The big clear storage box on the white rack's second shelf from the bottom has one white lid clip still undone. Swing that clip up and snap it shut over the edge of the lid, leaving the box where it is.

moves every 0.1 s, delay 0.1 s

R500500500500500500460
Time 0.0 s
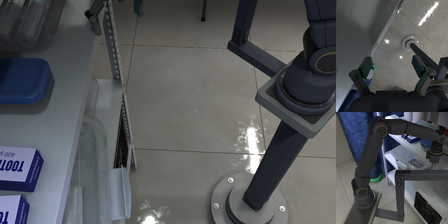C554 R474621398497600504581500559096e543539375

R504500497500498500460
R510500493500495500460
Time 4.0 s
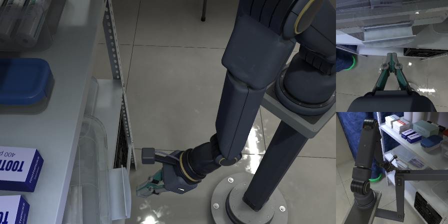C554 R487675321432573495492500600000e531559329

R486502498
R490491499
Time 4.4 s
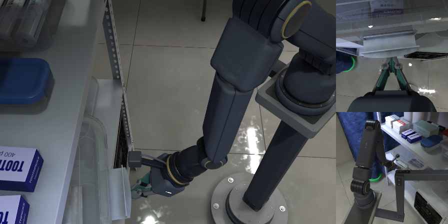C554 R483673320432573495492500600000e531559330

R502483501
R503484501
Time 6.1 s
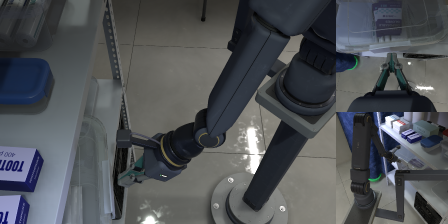C554 R485654320436577495492500600000e549543339

R542484503500500494540
R541484503501500496540
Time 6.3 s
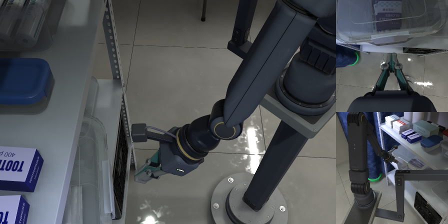C554 R494650321440580495492500600000e557538343

R531488502501500498540
R519493502500500499540
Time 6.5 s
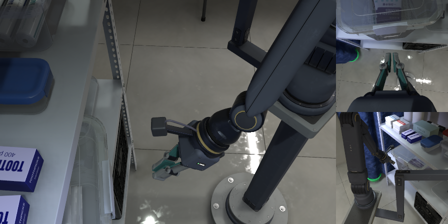C554 R501647321441580495492500600012e563535346

R509497502500501499540
R503500500500500500540
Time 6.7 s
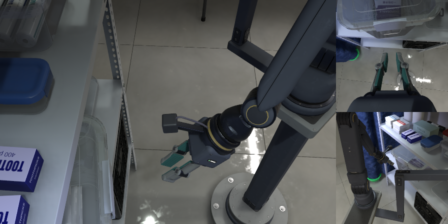C554 R504646321441581495492500600025e564535347

R500501500500500500540
R500500501501500500540
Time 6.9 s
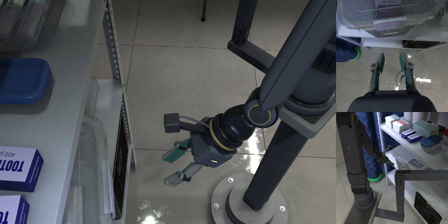C554 R504646321441581495492500600048e564535348

R500500500500500500540
R499500500500500500539
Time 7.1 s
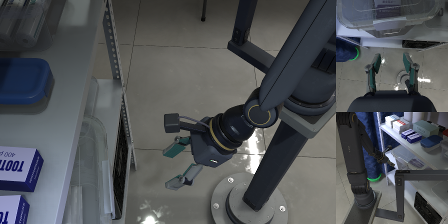C554 R504646321441581495492500600065e564535348

hold
R500500500
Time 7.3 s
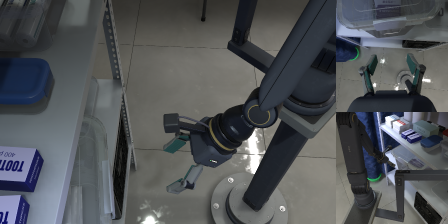C554 R504646321441581495492500600083e564535348

hold
hold
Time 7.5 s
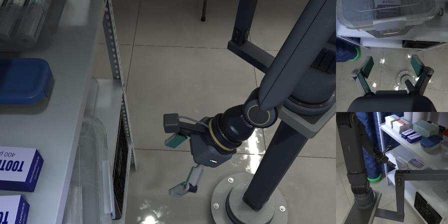C554 R504646321441581495492500600096e564535348

hold
hold
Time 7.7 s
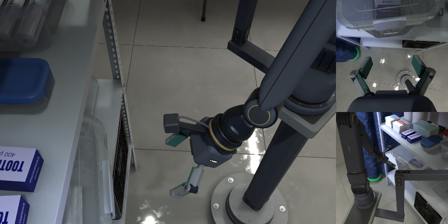C554 R504646321441581495492500600095e564535348

hold
hold
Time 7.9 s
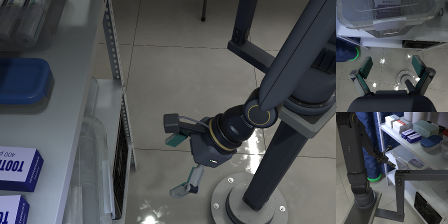C554 R504646321441581495492500600095e564535348

hold
hold
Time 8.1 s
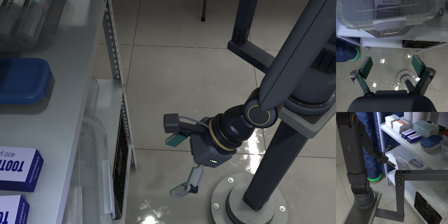C554 R504646321441581495492500600095e564535348

hold
hold
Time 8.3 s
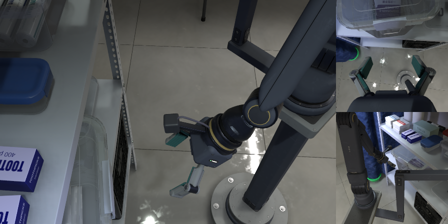C554 R504646321441581495492500600095e564535348

done
